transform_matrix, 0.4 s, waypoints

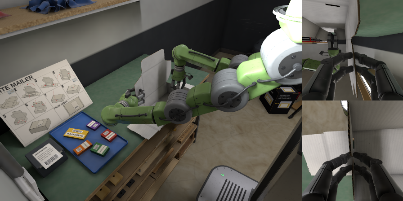R 551 -105 49, -1 0 -100, 2 100 0, 0, tips 18 -8 148, 18 8 148, -18 9 147, -18 -7 147. L 638 154 147, 19 -97 -17, 98 19 1, 0, tips 19 7 143, 18 -6 143, -18 -3 140, -18 10 142. Base. Camera 92 735 727, 49 -61 -62, -79 -61 -4
right matrix: -1.000 0.017 -0.009 0.551 0.017 1.000 0.002 -0.105 0.009 0.002 -1.000 0.049; gripper: 0.000; thumb: 0.018 -0.008 0.148; index: 0.018 0.008 0.148; middle: -0.018 0.009 0.147; ring: -0.018 -0.007 0.147
left matrix: -0.027 0.982 0.189 0.638 0.172 0.191 -0.966 0.154 -0.985 0.006 -0.174 0.147; gripper: 0.000; thumb: 0.019 0.007 0.143; index: 0.018 -0.006 0.143; middle: -0.018 -0.003 0.140; ring: -0.018 0.010 0.142
base: 0.000 0.000 0.000

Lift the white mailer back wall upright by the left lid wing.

right matrix: -1.000 0.017 -0.010 0.551 0.017 1.000 0.002 -0.105 0.010 0.002 -1.000 0.048; thumb: 0.019 0.017 0.132; index: 0.018 -0.028 0.123; middle: -0.018 -0.025 0.124; ring: -0.018 0.027 0.124
left matrix: -0.027 0.982 0.187 0.639 0.187 0.189 -0.964 0.154 -0.982 0.009 -0.189 0.146; thumb: 0.019 -0.007 0.133; index: 0.018 0.014 0.130; middle: -0.018 0.015 0.130; ring: -0.018 -0.015 0.130
